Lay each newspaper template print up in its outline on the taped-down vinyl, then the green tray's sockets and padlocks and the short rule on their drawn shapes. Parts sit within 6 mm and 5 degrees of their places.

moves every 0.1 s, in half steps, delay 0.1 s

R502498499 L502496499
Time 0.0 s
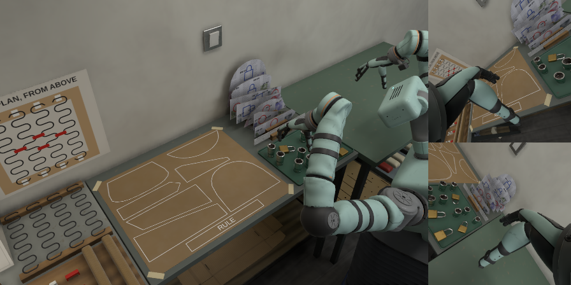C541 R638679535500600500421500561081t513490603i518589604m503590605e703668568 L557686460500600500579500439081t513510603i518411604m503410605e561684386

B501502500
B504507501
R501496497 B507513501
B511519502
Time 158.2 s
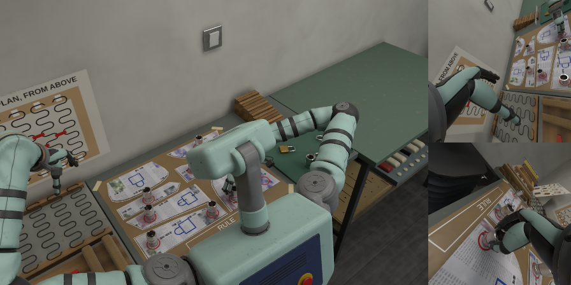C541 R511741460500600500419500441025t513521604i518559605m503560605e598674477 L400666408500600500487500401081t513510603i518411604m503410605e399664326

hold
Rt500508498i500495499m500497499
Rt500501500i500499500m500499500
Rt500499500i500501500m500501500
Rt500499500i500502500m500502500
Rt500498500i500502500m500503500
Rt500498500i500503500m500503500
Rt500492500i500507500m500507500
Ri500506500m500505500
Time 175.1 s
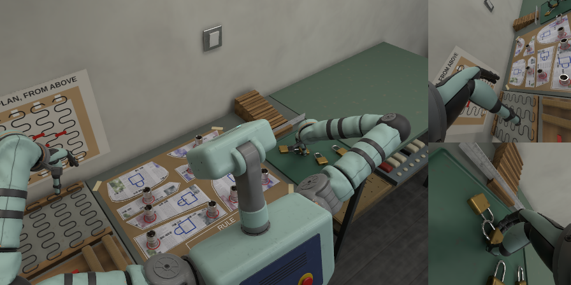C541 R581747519522597503485500599035t513515604i518562605m504563605e625667452 L400666408500600500487500401081t513510603i518411604m503410605e399664326

R494434497500498500500t501519496
R462416489502486499500m500492498
R427418481502474499500
R398448475499464498500
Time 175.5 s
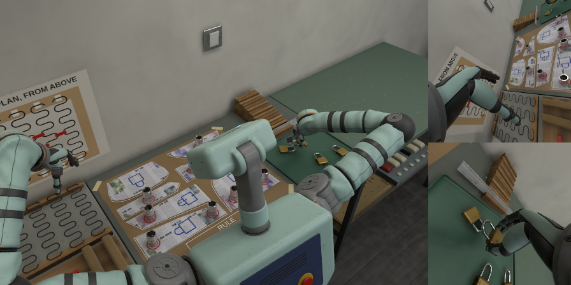C541 R575733518522597506478499598035t513515604i517562605m503563605e626665448 L400666408500600500487500401081t513510603i518411604m503410605e399664326

R381480473501456497500
R374494473501454497500
R375496470502454499500
R377496469502454499500e445530566
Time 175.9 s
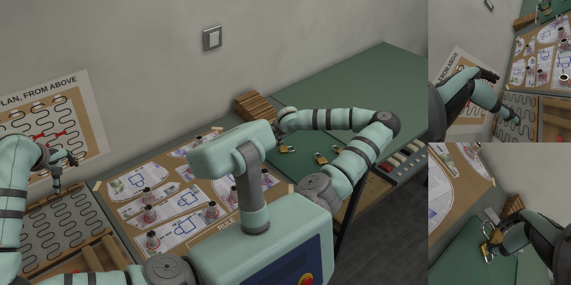C541 R545729512521597514444500583035t513515604i517562605m503563605e618671461 L400666408500600500487500401081t513510603i518411604m503410605e399664326

R376496467502454499500
R375496470502454499500
R375498470502454499500
R375496470503454501500
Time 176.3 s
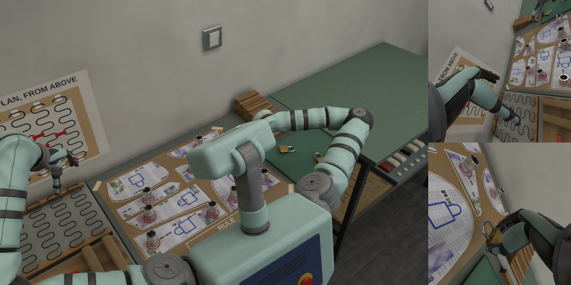C541 R521729507518596521422501562035t513515604i517562605m503563605e607676472 L400666408500600500487500401081t513510603i518411604m503410605e399664326

R376498472503454501500
R376496472503454501500
R377496469503454501500
R378496471503454501500e398522523
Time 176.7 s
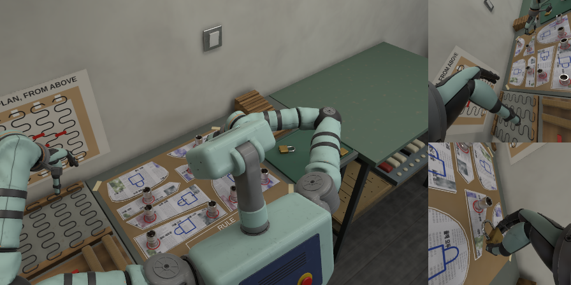C541 R489729500509596528404501527035t513515604i517562605m503563605e582684484 L400666408500600500487500401081t513510603i518411604m503410605e399664326

R378498471503454501500e395520514
R376496472504454502500e393524506
R377496473502454503500
R379498472502454503500
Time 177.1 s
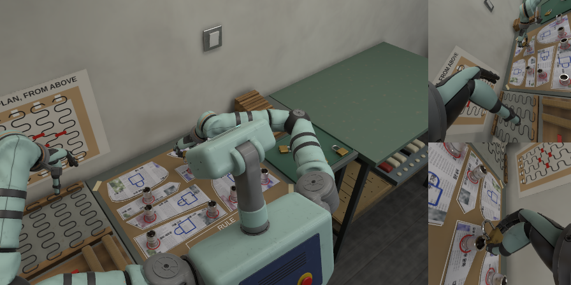C541 R461729494499595531400501492035t513515604i517562605m503563605e558688486 L400666408500600500487500401081t513510603i518411604m503410605e399664326

R379496472504454502500
R380496474504454502500
R380498474503456505500
R388508476503460505500
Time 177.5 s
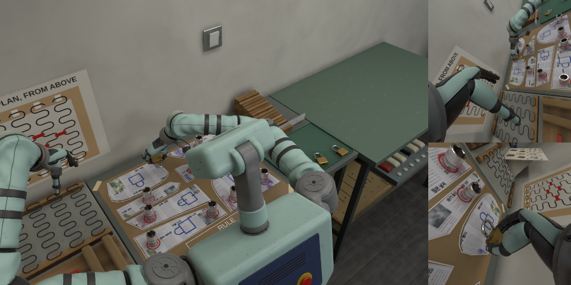C541 R432729488487595530409501458035t513515604i517562605m503562605e531693478 L400666408500600500487500401081t513510603i518411604m503410605e399664326

R404524481505464504500
R439544486502476503500
R474562491501488502500t500520495i500487497
R495560498
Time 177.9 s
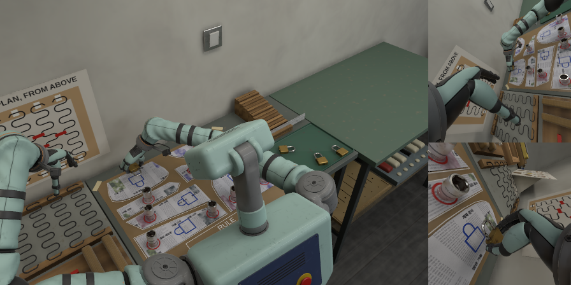C541 R417738484481594527420500440035t513515604i517562605m503563605e511697463 L400666408500600500487500401081t513510603i518411604m503410605e399664326

R504552502
R507534501
R506518499
R505504497
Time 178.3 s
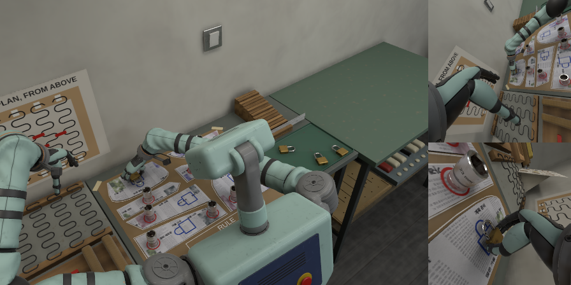C541 R417747485480594527420500440035t513515604i517562605m503563605e510701461 L400666408500600500487500401081t513510603i518411604m503410605e399664326

hold
hold
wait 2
R507492496
R507490496
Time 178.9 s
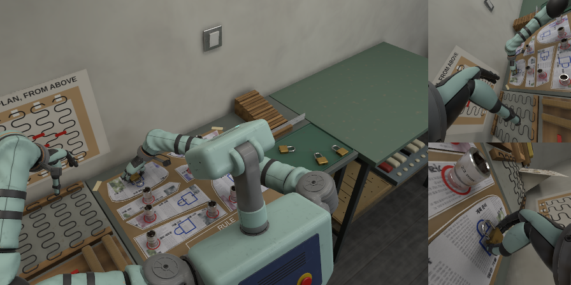C541 R417747485480594527420500441035t513515604i517562605m503563605e510701461 L400666408500600500487500401081t513510603i518411604m503410605e399664326

R510490497
R511494496501502502500
R509500495
R507502496
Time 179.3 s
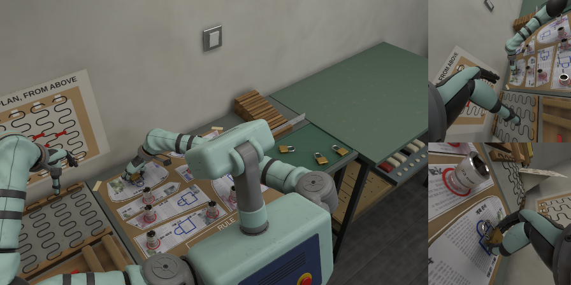C541 R417747485480594528419500441035t513515604i517562605m503563605e512702463 L400666408500600500487500401081t513510603i518411604m503410605e399664326

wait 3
Rt500515497i500490498m500495499
Rt500505500i500497500m500498500
Rt500499500i500501500m500501500
Rt500499500i500501500m500501500
Rt500499500i500502500m500502500
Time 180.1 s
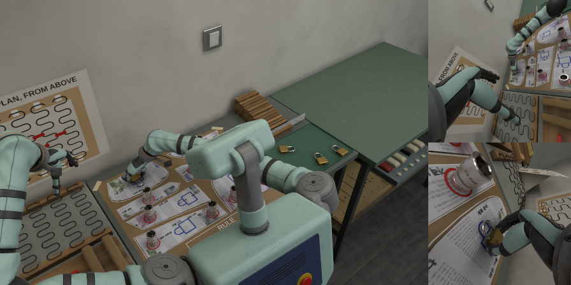C541 R417748484480594528419500441040t513512604i517564605m503565605e512703463 L400666408500600500487500401081t513510603i518411604m503410605e399664326

Rt500498500i500502500m500502500
Rt500495500i500506500m500505500
Rt500494500i500509500m500507500
hold
Rt500498500i500503500
hold
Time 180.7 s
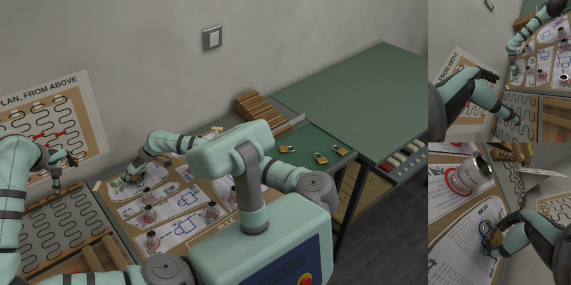C541 R417748484480594528419500441052t513507604i517572606m503571605e512703463 L400666408500600500487500401081t513510603i518411604m503410605e399664326

hold
R505492497
R505464497
R511434499500502500500
R536414503500518500500e545458548
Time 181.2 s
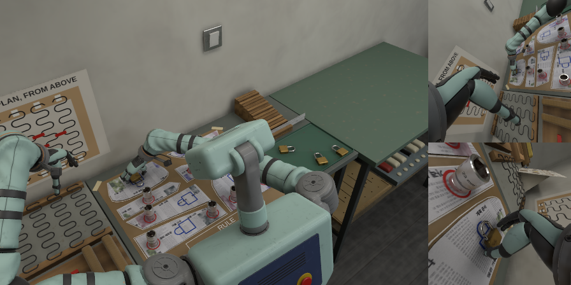C541 R417745484480594528419500441053t513507604i517572606m503572605e513701463 L400666408500600500487500401081t513510603i518411604m503410605e399664326

R566412506500536500500e583448573
R599444508500552500500e606452573
R619478511497566499500
R626494511497570499500
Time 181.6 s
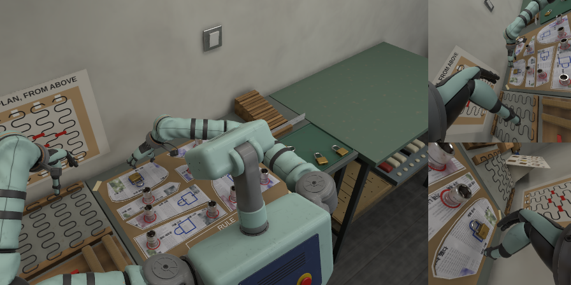C541 R431729486487593533407500464053t513506604i517572606m503572605e530691477 L400666408500600500487500401081t513510603i518411604m503410605e399664326

R627496513497570499500
R625496514497572499500
R625496514499572498500
R625496514499572498500
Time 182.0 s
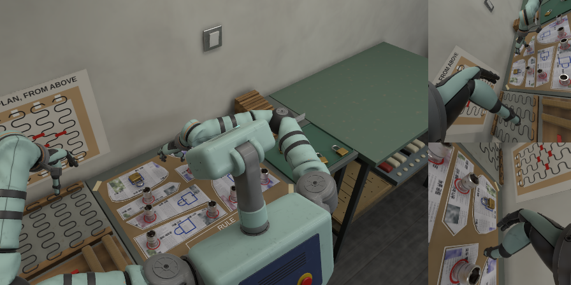C541 R462728489507594533403499523053t513507604i517572606m503572605e556680485 L400666408500600500487500401081t513510603i518411604m503410605e399664326

R624496517499572498500
R624496517501572497500
R626496516500574496500
R627496518498574497500
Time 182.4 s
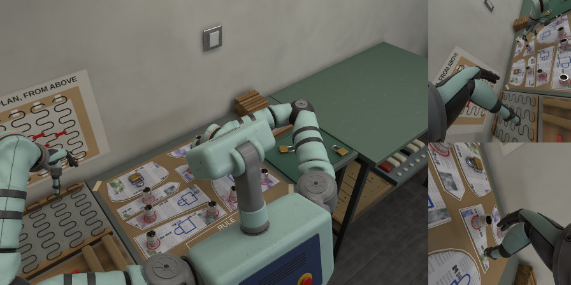C541 R490728492523594525429499570053t513507604i517572606m503572605e570673484 L400666408500600500487500401081t513510603i518411604m503410605e399664326

R627494518499572498500
R627494518501572497500
R627496518500574496500
R627496518498574497500
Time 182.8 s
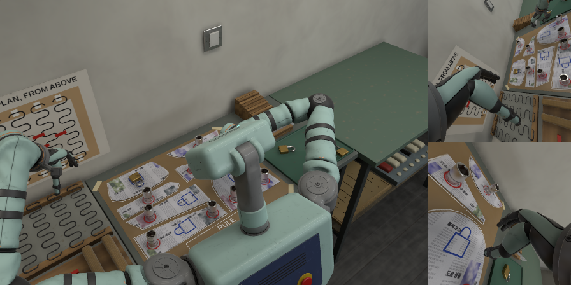C541 R518727496532594509476499597053t513507604i517572606m503572605e583666480 L400666408500600500487500401081t513510603i518411604m503410605e399664326

R627496518499572498500
R629496517499572498500
R629496517499574498500
R629496517501574497500
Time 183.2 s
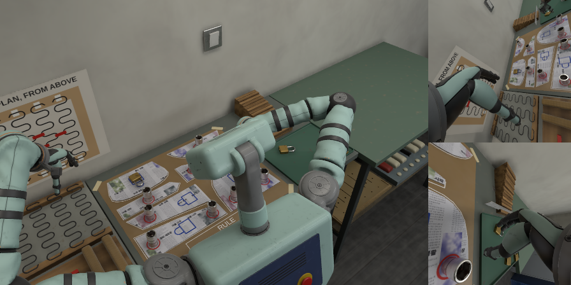C541 R545727499531594490530500595053t513507604i517572606m503572605e599664473 L400666408500600500487500401081t513510603i518411604m503410605e399664326

R630496518500572496500
R632496517498572497500
R629496517499572498500
R621496514501566497500
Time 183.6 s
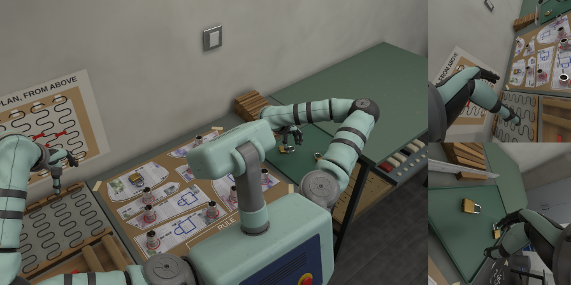C541 R570727502523594475571501570053t513507604i517572606m503572605e610665467 L400666408500600500487500401081t513510603i518411604m503410605e399664326

R613496512501562497500
R593518509499550498500
R567548505499536498500e502502499
R540560505501522497500
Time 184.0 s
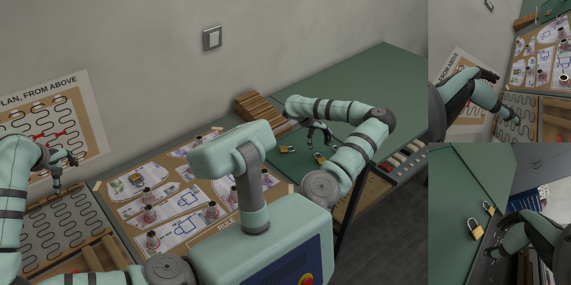C541 R593728504510594467595501532053t513507604i517572606m503572605e618668460 L400666408500600500487500401081t513510603i518411604m503410605e399664326

R515554503
R503540498
R501522497
R501508497
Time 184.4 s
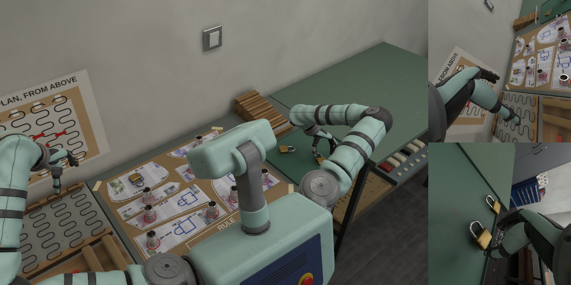C541 R598741505508594466598500522053t513507604i517572606m503572605e616668462 L400666408500600500487500401081t513510603i518411604m503410605e399664326

hold
R501498497
hold
Rt500501500m500499500
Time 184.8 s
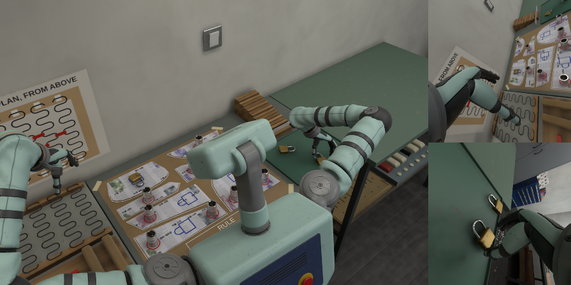C541 R598742505508594467597500522053t513507604i517572606m503572605e616669463 L400666408500600500487500401081t513510603i518411604m503410605e399664326

R499502498t500506500i500496500m500495500
R499512498
R501516497t500505500i500496500m500495500
R501514497t500504500i500496500m500495500
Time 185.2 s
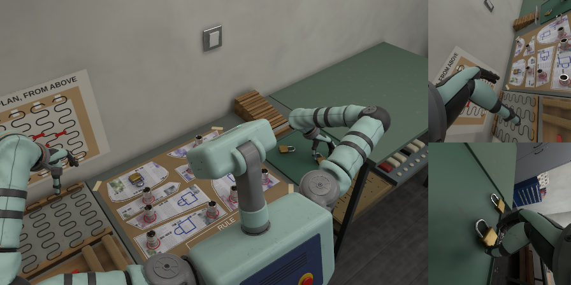C541 R598745505508594466597500522044t513512605i517568606m503567605e615669464 L400666408500600500487500401081t513510603i518411604m503410605e399664326

R501510497t500504500i500495500m500495500
R501508497t500499500i500495500m500495500
Ri500494500m500495500
Ri500494500m500500499
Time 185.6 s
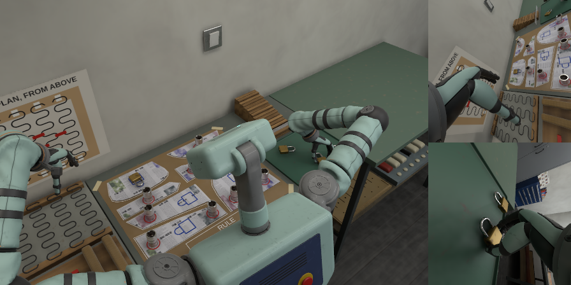C541 R598747505508594466597500522039t513512605i517563606m503563606e614669464 L400666408500600500487500401081t513510603i518411604m503410605e399664326

Ri500494500m500501500
Rt500507499i500497499m500498499
Rt501515498i500494498m500494499
Rt502522496i500489497m500492498
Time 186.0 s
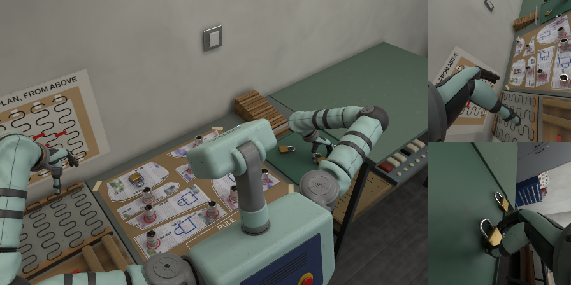C541 R598747505508594467597500522036t512512604i518560605m503561605e614669464 L400666408500600500487500401081t513510603i518411604m503410605e399664326

hold
R502478499t502521496i500487497m501493498
R499446498
R477422492500486500500t501520496
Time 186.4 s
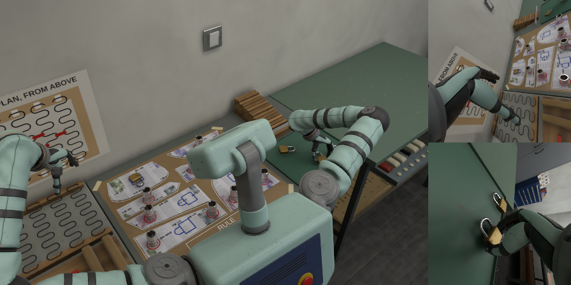C541 R598744505508594466597500522035t513513604i518560605m504561605e615669464 L400666408500600500487500401081t513510603i518411604m503410605e399664326

R444412483500466500500
R413430476500448500500
R389464471500436500500
R376488467499432498500
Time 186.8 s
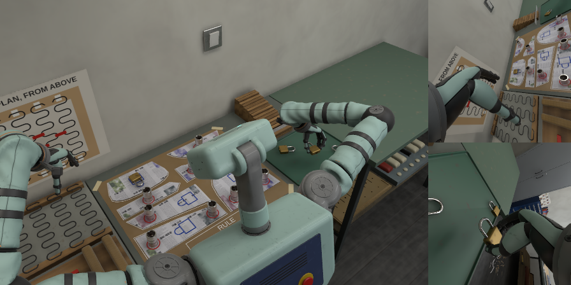C541 R584729502517594471586500550035t513513604i518560605m504561605e617667461 L400666408500600500487500401081t513510603i518411604m503410605e399664326

R373494462499432498500
R372496457498436501500e423474543
R375496454499440503500
R376496448498444501500
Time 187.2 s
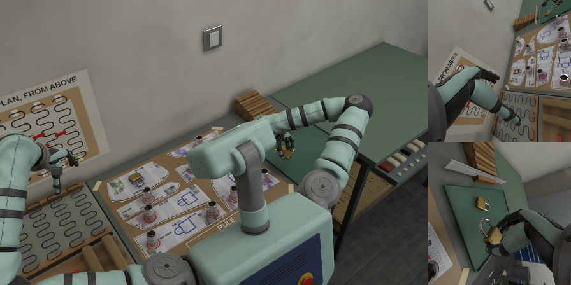C541 R556729494530594483552499586035t513513604i518560605m504561605e603662470 L400666408500600500487500401081t513510603i518411604m503410605e399664326

R379496445498448501500
R382498438499450503500
R385498432499452503500
R390498424497454502500
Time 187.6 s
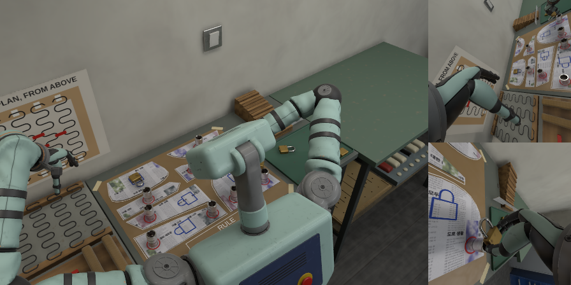C541 R530729482535594496515499599035t513513604i518560605m504561605e581657477 L400666408500600500487500401081t513510603i518411604m503410605e399664326

R395496420497456502500e385498501
R397496416498458501500e386500493
R401498414499460503500e383504481
R403498410499462503500e387504472
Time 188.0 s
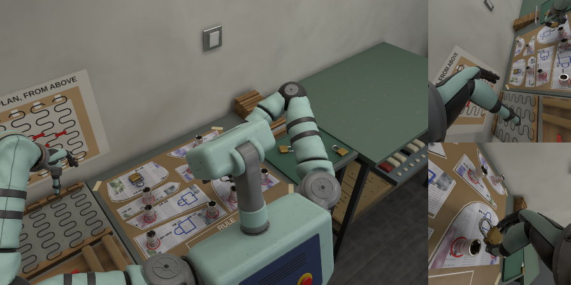C541 R504729463534594509478499598035t513513604i518560605m504561605e548654476 L400666408500600500487500401081t513510603i518411604m503410605e399664326

R406498406498464501500e391504463
R407498405497466502500e400510458
R408498407497466502500e406518452
R413504411499468503500e413532455
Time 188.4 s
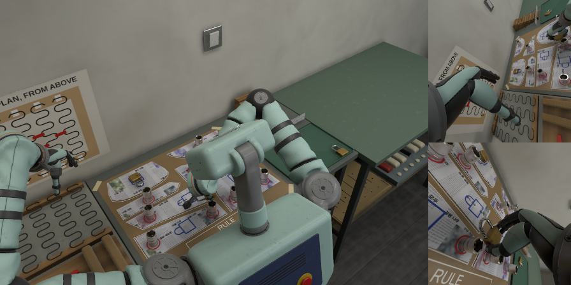C541 R485729446532594515457500590035t513513604i518560605m504561605e530654468 L400666408500600500487500401081t513510603i518411604m503410605e399664326

R421516421499472503500
R441536441497480502500
R469556465497488502500
R487562485499494503500
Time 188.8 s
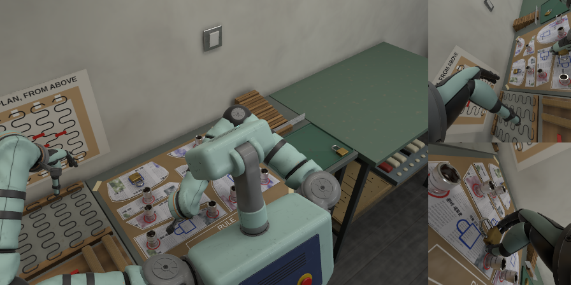C541 R469737431529594520441500581035t513513604i518560605m504561605e511664458 L400666408500600500487500401081t513510603i518411604m503410605e399664326

R497558495e481558504
R502542496
R503524498
R503510498
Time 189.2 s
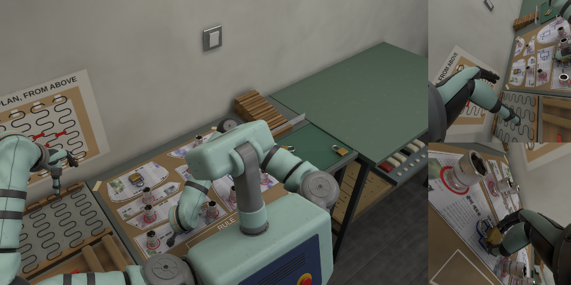C541 R468747431528594521440500580035t513513604i518560605m504561605e508672458 L400666408500600500487500401081t513510603i518411604m503410605e399664326

R503502498
hold
Rt503520496
Rt502519496i499488497
Rt501509499i499494499m500497499
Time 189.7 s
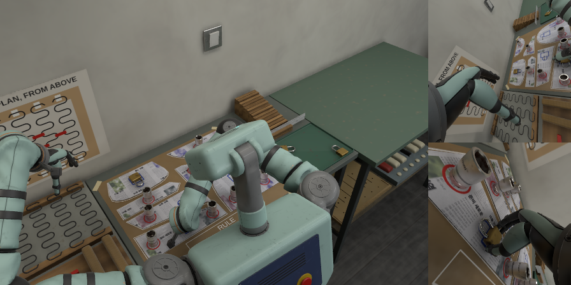C541 R468747430528594521440500580035t513513604i518560605m504561605e508673458 L400666408500600500487500401081t513510603i518411604m503410605e399664326

Rt499500500i500501500m500501500
Rt500499500
Rt500499500i500502500m500502500
Rt500498500i500502500m500502500
Rt500497500i500503500m500503500
Rt500493500i500510500m500509500
Rt500495500
Rt500498500i500506500
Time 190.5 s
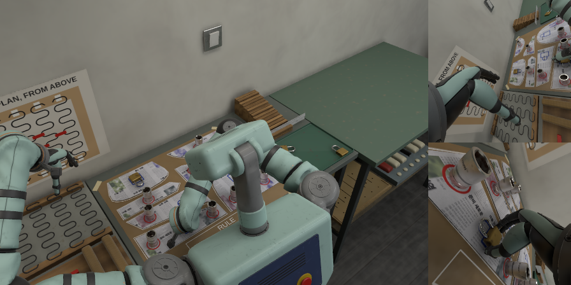C541 R468747430528594521440500580046t513508605i518566606m504566605e508673458 L400666408500600500487500401081t513510603i518411604m503410605e399664326

hold
Rt500501500
hold
R503478498
R504450500
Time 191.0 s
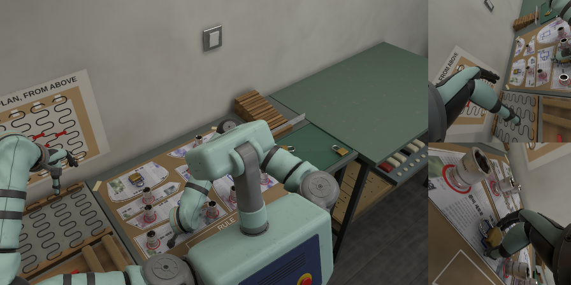C541 R468747430528594521440500580053t513506605i518572606m504572605e508673458 L400666408500600500487500401081t513510603i518411604m503410605e399664326

R516424512500506500500
R536410530500514500500e548432519
R560426553500524500500e566438531
R583460573500534500500e575454538
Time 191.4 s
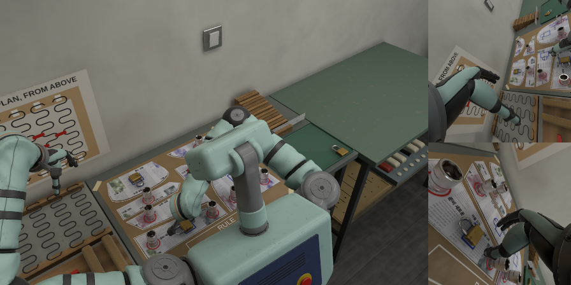C541 R472733433528594519444500583053t513506605i518572606m504572605e515661460 L400666408500600500487500401081t513510603i518411604m503410605e399664326

R592484581502538499500e580470544
R594492585501538497500e586484546
R593494587501536497500e595492545
R595496586501536497500e603498543
